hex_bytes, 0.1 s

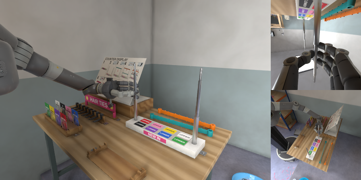R -11 202 734, 92 0 -39, 39 -1 92, 5, tips 0 -15 175, 30 14 178, 0 13 177, -30 13 178. Base. Camera 375, 0 25 97, 100 1 0

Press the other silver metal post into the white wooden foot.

82B803801800800800FF6800800800800800800800800800800800800800800800
